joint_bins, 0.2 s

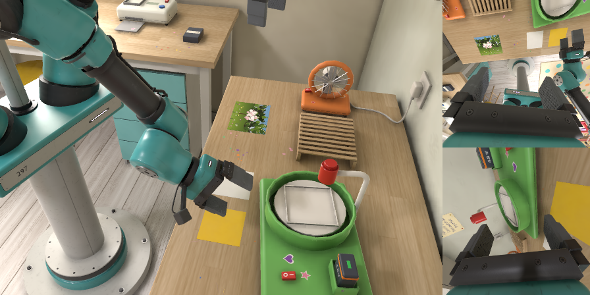R joints -17 51 108 12 -34 60, 710 -34 116, 80 32 -50, -46 -21 -86, 94. L joints -17 29 78 -20 79 21, 649 215 420, 0 0 -100, 0 -100 0, 94. Camera 933 -501 706, -36 66 -66, 87 49 1

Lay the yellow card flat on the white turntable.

127 132 129 133 116 131 255 128 128 128 128 128 128 255
